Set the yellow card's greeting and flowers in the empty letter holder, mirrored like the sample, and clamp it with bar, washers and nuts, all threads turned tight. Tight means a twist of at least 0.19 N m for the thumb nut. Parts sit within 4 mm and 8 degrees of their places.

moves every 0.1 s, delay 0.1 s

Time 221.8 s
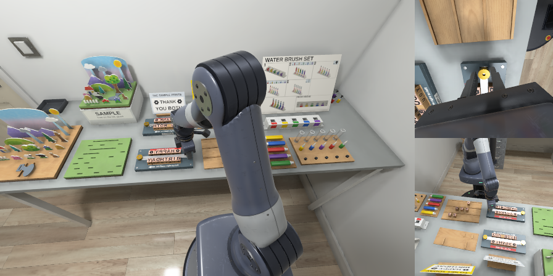C551 R481660360500600500541500409031e511538312

R501500500500443501500
R501500500500441500500
R501499500501442500500
R501499499501446500500
R501499499500466500500
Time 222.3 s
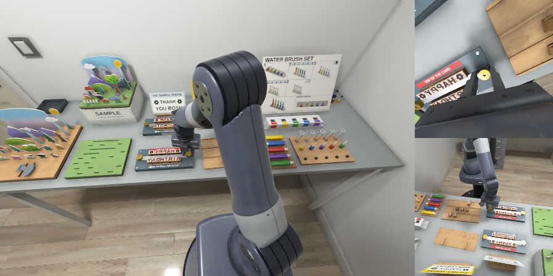C551 R481660360500600500600500495031e511538312

R501500499500487500500
hold
hold
R500499500500525500469
R501499500500549500500
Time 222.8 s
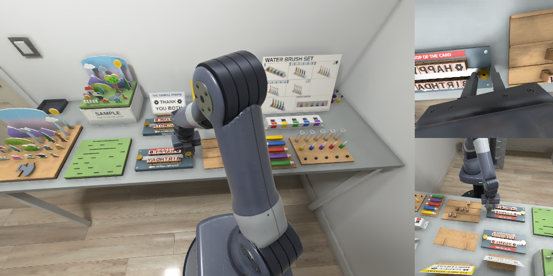C551 R481660360500600500597500526031e511538312

R501499500500557500500
R500499500500559500500
R500499500500558501500
R500499500500558501500
R500499500500559500500
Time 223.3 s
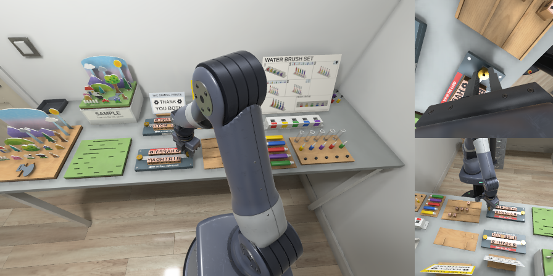C551 R481660360500600500573500432023e511538312

R500499500500558500500
R500499499500558500500
R500499499500559500500
R500499499500558501500
R500499499500557501500
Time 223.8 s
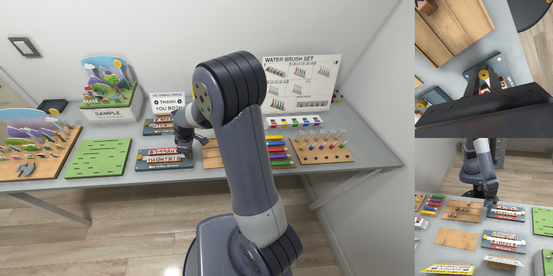C551 R481660360500600500472500404023e511538312

R500499499500558500500
R500499499500558500500
R500499499500559501500
R500499499500558501500
R500499499500559500500
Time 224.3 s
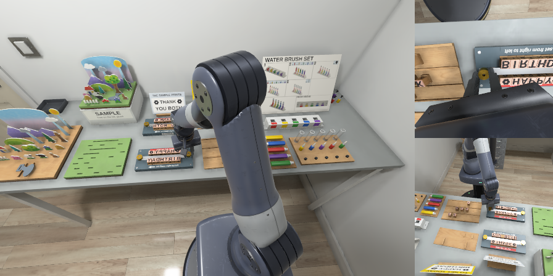C551 R481660360500600500402500480023e511538312

R500499499500558500500
R500499499500558501500
R500499499500559501500
R500499499500558500500
R500499499500558500500
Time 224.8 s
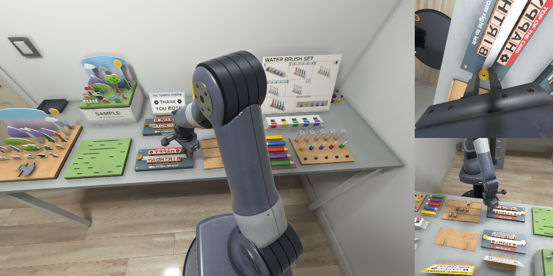C551 R481660360500600500438500578023e511538312

R500499499500558501500
R500499499500558501500
R500499499500557500500
R500499499500550500510
R500499499500510500508
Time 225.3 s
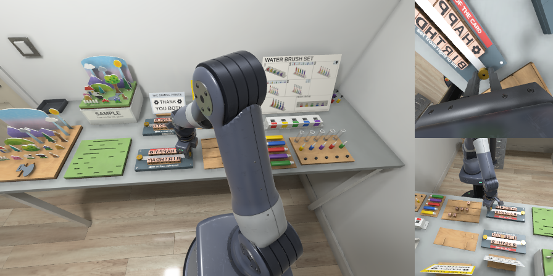C551 R481660360500600500541500591023e511538312

R500499500500466500500
R501500500500446500500
R501500499500442500500
R501499499500442500500
R501499499500442500500
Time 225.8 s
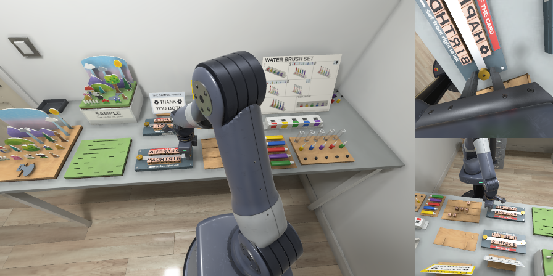C551 R481660360500600500493500600031e511538312

R501500500500442500500
R501500500500443501500
R501499500500443501500
R501499499500442500500
R501499499500441500500
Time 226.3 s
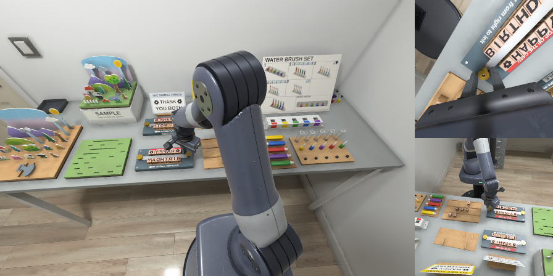C551 R481660360500600500408500540031e511538312

R501499499500441500500
R501499500501442500500
R501500500501442500500
R501500499500442500500
R501499499500442500500
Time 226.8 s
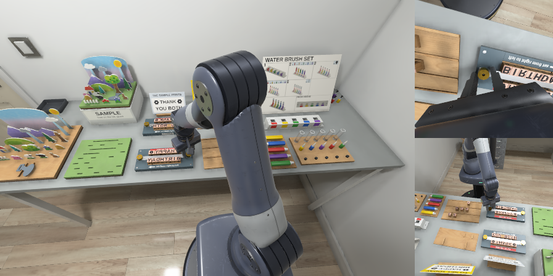C551 R481660360500600501423500436031e511538312

R501499500500442500500
R501499500500442500500
R501500500500443500500
R501499499501441500500
R501499499501442500500
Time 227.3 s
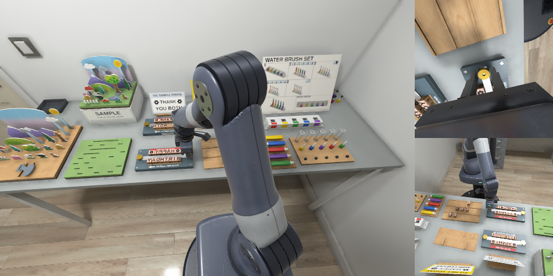C551 R481660360500600500521500402031e511538312

R500499499500442500500
R500500500500442500500
R501500500500443500500
R501499499500442500500
R501499499500446500500
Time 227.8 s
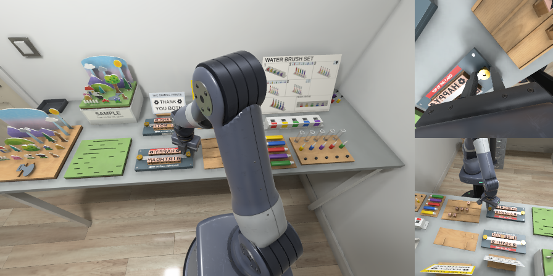C551 R481660360500600500596500474031e511538312

R501499500501467500500
R501500500501487500500
hold
hold
R501499499500525500469
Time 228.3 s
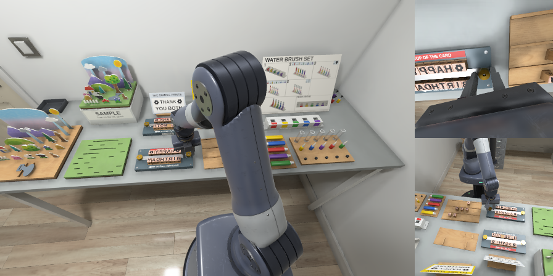C551 R481661360500600501597500526031e511538312

R501499499500549500500
R501499500500557501500
R500499500500558501500
R500499500500558500500
R500499500500558500500
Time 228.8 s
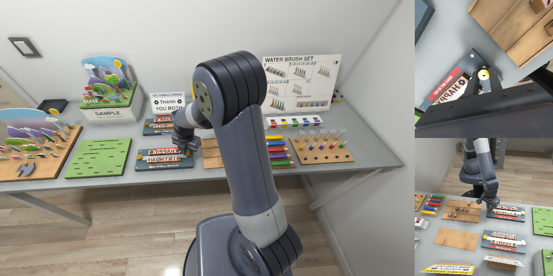C551 R481660360500600500586500449024e511538312

R500499500500558501500
R500499500500558501500
R500499500500558500500
R501499499500558500500
R500499499500558501500
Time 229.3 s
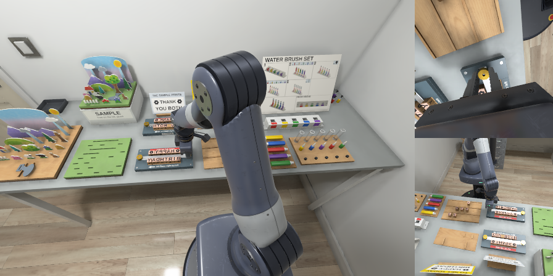C551 R481661360500600500494500400024e511538312

R500499499500559501500
R500499499500558500500
R500499499500558500500
R500499499500558501500
R500499499500558501500
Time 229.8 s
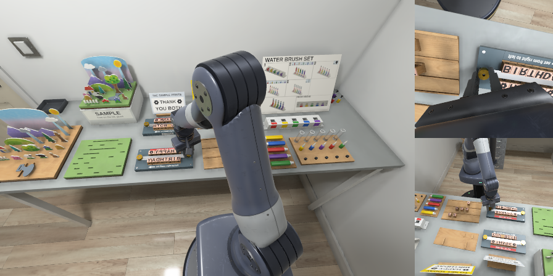C551 R481661360500600500409500460024e511538312

R500499499500558501500
R500499499500559500500
R500499499500558500500
R500499499500558501500
R500499499500558501500
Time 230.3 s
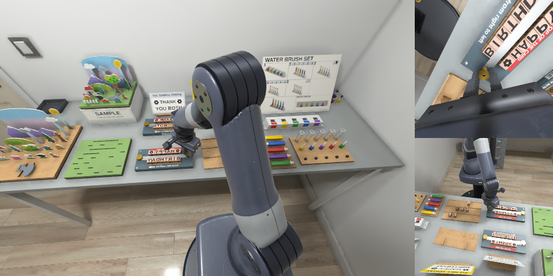C551 R481661360501600500422500563024e511538312

R500499499500559501500
R500499499500558500500
R500499499500557500500
R500499499500558501500
R500499499500550501510
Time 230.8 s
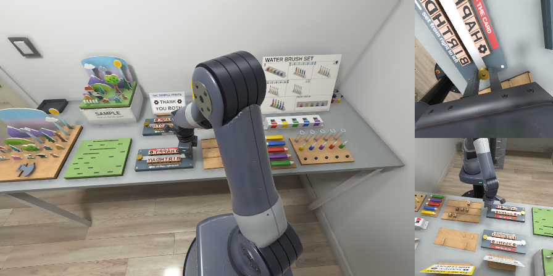C551 R481661360501600500520500598023e511538312

R500499499500510500507
R500499500500466500500
R501500500500446500500
R501500499500442500500
R501499499500442500500
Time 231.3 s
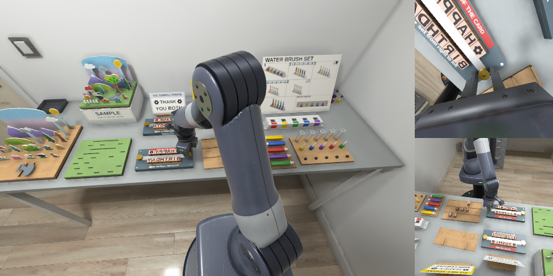C551 R481661360500600500514500599030e511538312

R501499499500442500500
R501499500500442500500
R501499500500442500500
R501500499500442500500
R501500499500442500500
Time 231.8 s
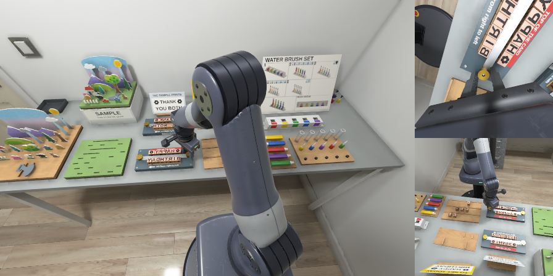C551 R481661360500600500419500559030e511538312

R501499500500442500500
R501499500500442500500
R501499499500441500500
R501500499500441500500
R500499500500442500500
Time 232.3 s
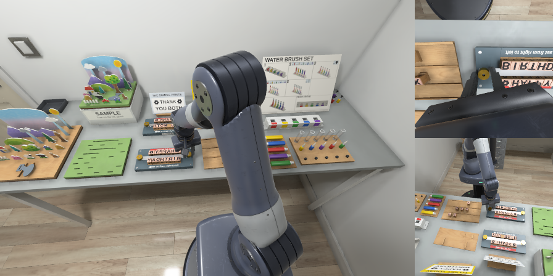C551 R481661360500600500411500455030e511538312

R500499500500443500500
R501499499500442500500
R501500499500442500500
R501500500500443500500
R501499500501441500500
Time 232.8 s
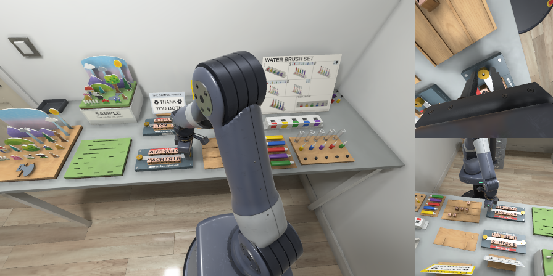C551 R481661360500600500499500400030e511538312

R501499499501442500500
R501499499500442500500
R501500500500442500500
R501500500500442500500
R501499499500442500500
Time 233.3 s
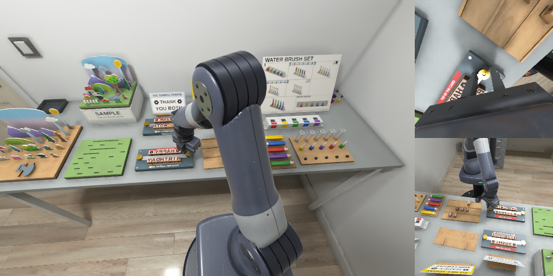C551 R481661360500600500589500454030e511538312

R501499499500446500500
R501499499500467500500
R501499500500488500500
hold
hold
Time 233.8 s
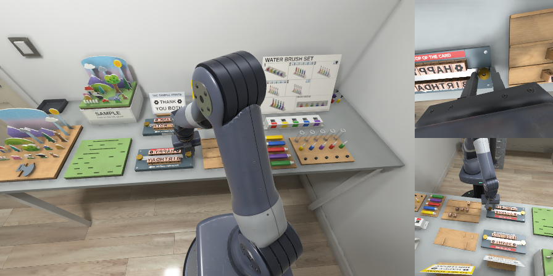C551 R481661360500600500597500526030e511538312

R501500499500525500469
R501500499500549500500
R500500499500558500500
R500499499500558500500
R500499499500557500500
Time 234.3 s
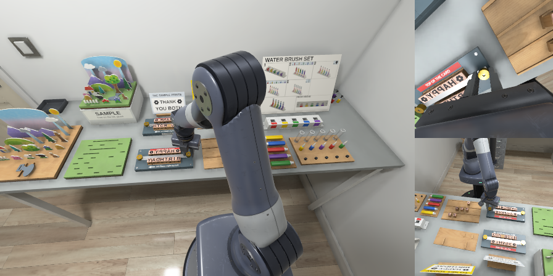C551 R481661360500600500595500468024e511538312

R500499499501558500500
R500499499501558500500
R500499499500558501500
R500499499500558501500
R500499499500559501500
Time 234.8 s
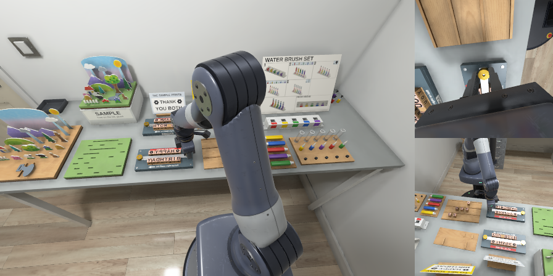C551 R481661360500600500517500401024e511538312

R500499499500558501500
R500499500500558500500
R500499500500559500500
R500499500500558501500
R500499500500558501500
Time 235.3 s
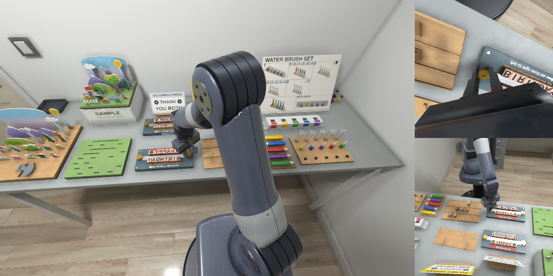C551 R481661360501600500420500440024e511538312

R500499500500557501500
R500499500500558500500
R500499500500558500500
R500499500501558500500
R500499500501558500500
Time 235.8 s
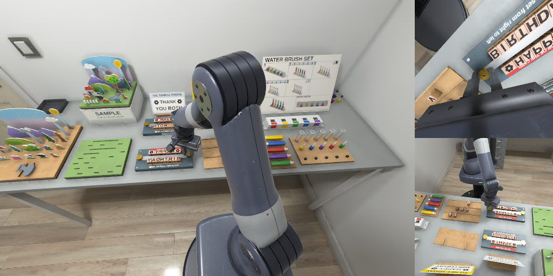C551 R481661360500600500410500544024e511538312

R500499499500558501500
R500499499500557501500
R500499499500558500500
R500499499500558500500
R500499499500558500500
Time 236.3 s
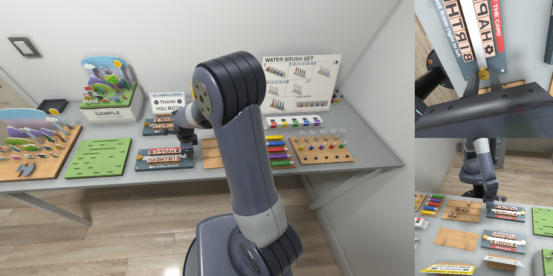C551 R481661360500600500498500600024e511538312

R500499499500550500510
R500499499501512500507
R501500499501469500500
R501500500500448500500
R501499500500444500500
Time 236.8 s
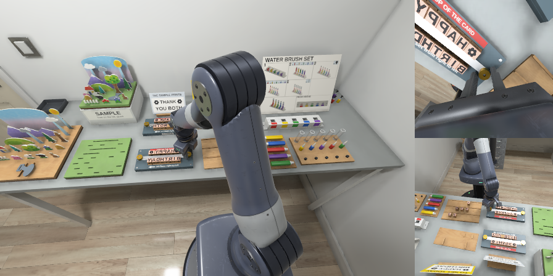C551 R481661360500600501538499593031e511538312

R501499500500445500500
R501500499500444500500
R501500499500444500500
R501499499500444500500
R501499500500444500500
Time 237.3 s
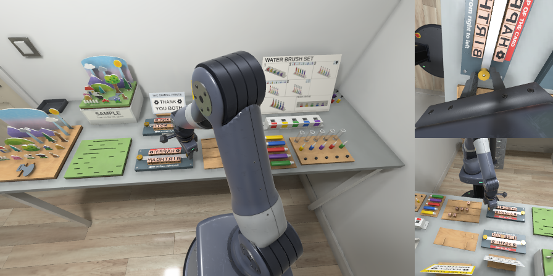C551 R481661360500600500439500579031e511538312

R501499500500445500500
R501499500500446500500
R501499499500445500500
R501500499500445500500
R501500500500444500500
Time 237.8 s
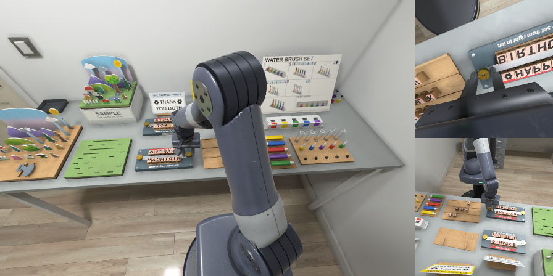C551 R481661360500600500401500487031e511538312

R501499500500445500500
R501499499500445500500
R501499499500445500500
R501500500500445500500
R501500500501444500500
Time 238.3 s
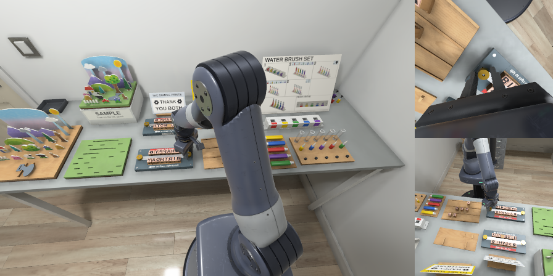C551 R481661360500600500462500408031e511538312

R501499499501446500500
R500499499500445500500
R500499500500444500500
R501499500500444500500
R501499499500445500500
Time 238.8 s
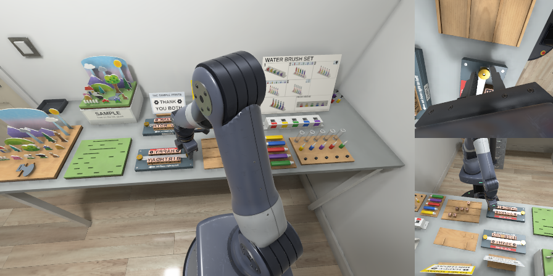C551 R481661360500600500561500421031e511538312

R501500499501445500500
R501500499501449500500
R501499500500467500500
hold
hold
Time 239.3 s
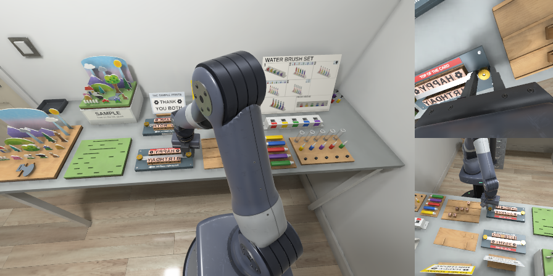C551 R481661360500600500600500498031e511538312

hold
R501500499500522500469
R501500499500544500500
R501499499500552500500
R500499500500552500500
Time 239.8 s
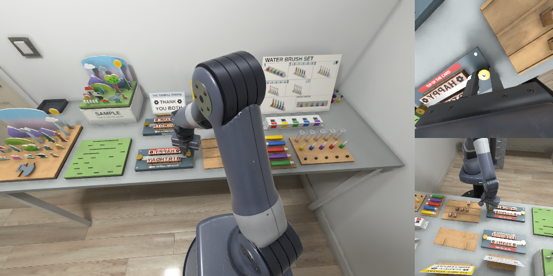C551 R481661360500600500595500467024e511538312

R500499500500553500500
R500499500500550500500
R500499500500537500500
R500499500500524501500
R500499500501518501500
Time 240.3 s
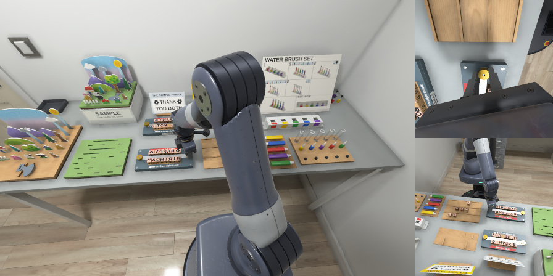C551 R481661360500600500534500406023e510538312

R501499500501517500500
R501499500500517500500
R501499500500520500500
R501499499500532500500
R501499499500545500500
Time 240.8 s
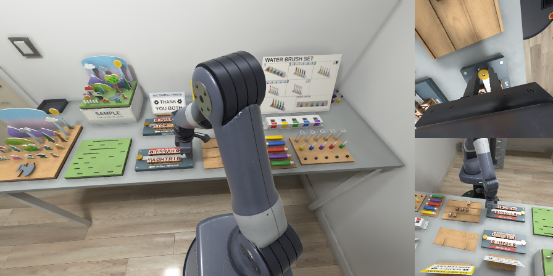C551 R481661360500600500499500400023e511538312

R501499499500552500500
R501499499500551500500
R501499499500541500500
R501499499500530500500
R501499499500526500500
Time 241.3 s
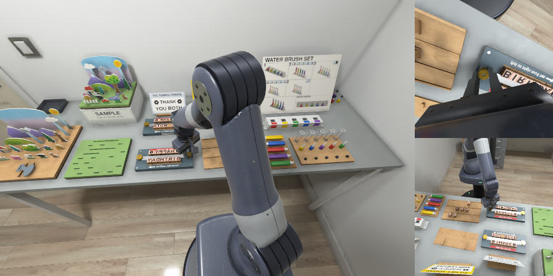C551 R481661360500600500424500435023e511538312

R501499499500526500500
R501499499500525500500
R500499499500524500500
R500499499500525500500
R500499499500526500500
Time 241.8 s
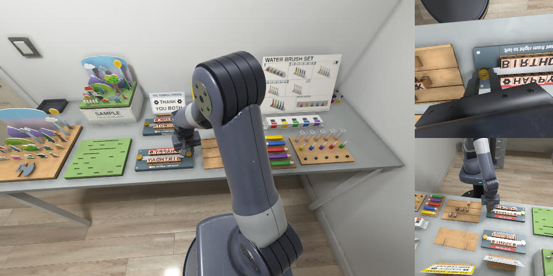C551 R481661360500600500403500477023e511538312

R500499499500525500500
R500499499500525500500
R500499499500525500500
R500499499500525501500
R500499499500525501500
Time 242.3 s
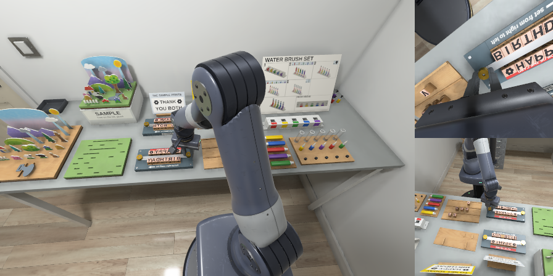C551 R481661360500600500403500525023e510538312

R500499499500524500500
R500499499500518500500
R501499499500497500500
hold
hold
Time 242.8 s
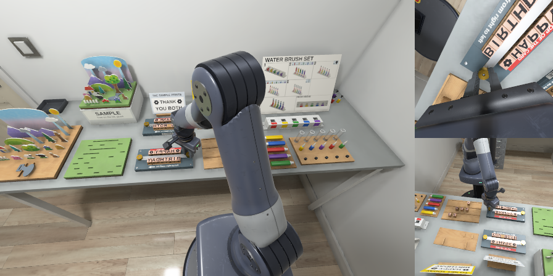C551 R482661360500600500414500552023e511538312

hold
hold
R501499500500505500500
R501499500500510500500
R501499500500509500500
hold
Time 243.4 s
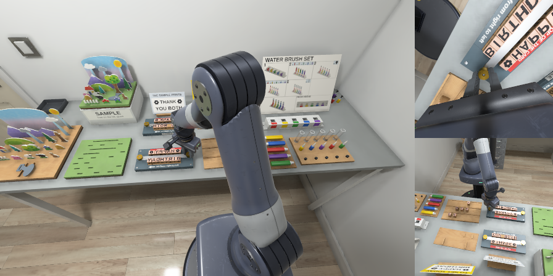C551 R482661360501600500416500554023e511538312

hold
R501499499500503500500
R501499499500505500500
hold
R501499500500503500500
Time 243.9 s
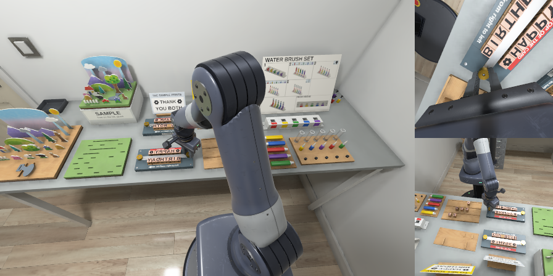C551 R482661360501600500419500559023e511538312

hold
hold
R501499500500501500511
hold
hold
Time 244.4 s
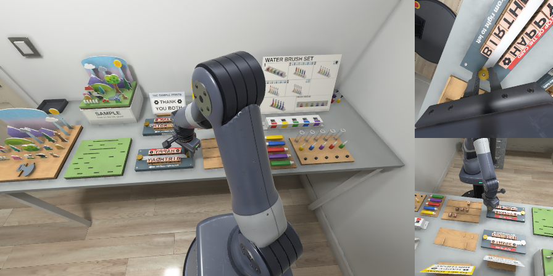C551 R482661360501600500420500560024e511538313

hold
R501498499
R501489498
R502478496500500501506
R508470488
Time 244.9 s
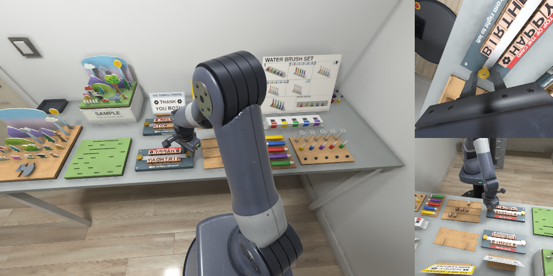C551 R482659360501600500421501561034e511537311

R514467478500500500500
R518466472
R520467469
R520469469
R519470470
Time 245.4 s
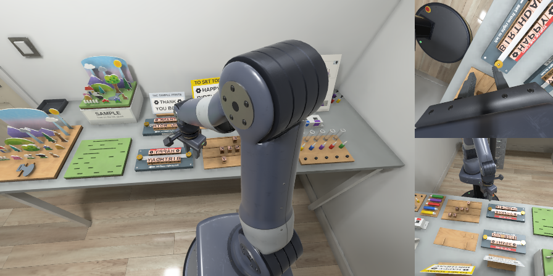C551 R489642349500600500421500561040e522527294

R515476476
R511482482
R506491491
hold
hold
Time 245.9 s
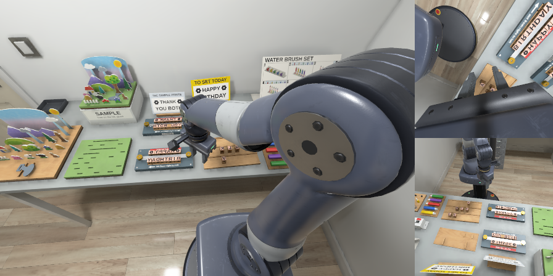C551 R495630338500600500421500561040e531522279

hold
hold
hold
hold
hold
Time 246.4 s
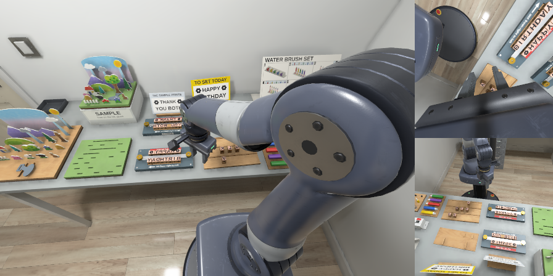C551 R495630338500600500421500561040e531522279

hold
hold
hold
hold
hold
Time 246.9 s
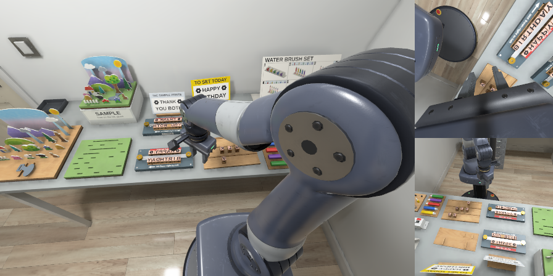C551 R495630338500600500421500561040e531522279

done
